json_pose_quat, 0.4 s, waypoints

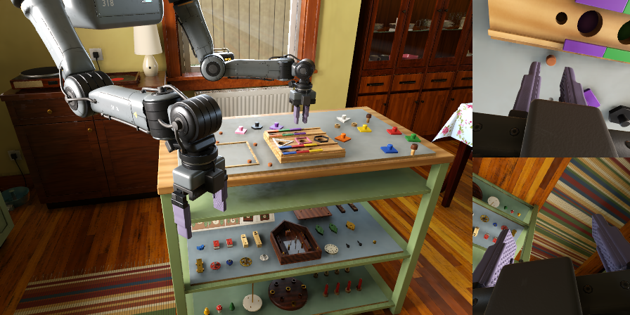R 596 -276 146, 0 0 -100, 0 -100 0, 94. L 420 517 71, 0 -1 -100, -67 -74 1, 26. Base. Camera 962 -650 542, -54 71 -45, 80 60 -1
{"right": {"position": [0.596, -0.276, 0.146], "rotation": [0.000, -1.000, 0.000, 0.000], "gripper": 0.094}, "left": {"position": [0.420, 0.517, 0.071], "rotation": [0.003, 0.933, -0.361, 0.001], "gripper": 0.026}, "base": [0.000, 0.000, 0.000]}

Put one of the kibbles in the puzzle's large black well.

{"right": {"position": [0.596, -0.277, 0.146]}, "left": {"position": [0.417, 0.518, 0.032], "rotation": [-0.002, 0.932, -0.363, -0.003]}}
